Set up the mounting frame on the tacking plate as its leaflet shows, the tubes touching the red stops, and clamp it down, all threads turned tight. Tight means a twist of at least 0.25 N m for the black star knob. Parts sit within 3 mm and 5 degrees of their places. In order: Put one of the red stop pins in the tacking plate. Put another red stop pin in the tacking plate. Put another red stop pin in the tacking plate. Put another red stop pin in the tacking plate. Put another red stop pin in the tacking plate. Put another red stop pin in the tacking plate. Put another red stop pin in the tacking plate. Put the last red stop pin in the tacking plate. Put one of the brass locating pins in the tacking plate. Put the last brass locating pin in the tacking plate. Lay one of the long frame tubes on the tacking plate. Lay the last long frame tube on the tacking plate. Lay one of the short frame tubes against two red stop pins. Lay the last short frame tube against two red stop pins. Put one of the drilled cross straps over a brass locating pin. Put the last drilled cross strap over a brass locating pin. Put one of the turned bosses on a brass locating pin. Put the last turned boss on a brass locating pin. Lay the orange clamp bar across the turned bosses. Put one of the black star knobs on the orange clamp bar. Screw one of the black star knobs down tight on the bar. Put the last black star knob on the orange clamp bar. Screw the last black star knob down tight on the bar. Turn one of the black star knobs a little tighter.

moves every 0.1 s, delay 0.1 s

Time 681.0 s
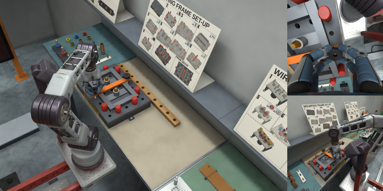C547 R437763504501600501404501472014t518485646i518515646m482516646r482485646e420694410

R500499500500556500500t500511495i500482492m500483493
R500499500500555500500
R500499500501555500500
R500499500500556500500
R500499500500556500500
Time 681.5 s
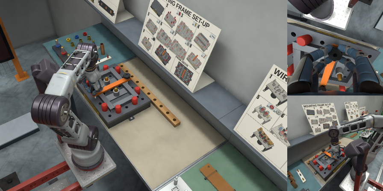C547 R437763504501600501426500567013t519486645i518515646m482515645r482485646e420694410

R500499500500555500500
R500499500501555500500
R500499500501555500500
R500499500500555500500
R500499500500556500500
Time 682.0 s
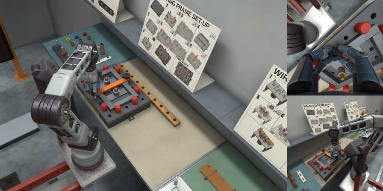C547 R437763504500600500517500598013t519486645i518515646m482515645r482485646e420694410

R500499500500556499500
R500499500500555499500
R500499500501555500500
R500499500501555500500
R500499500500555500500
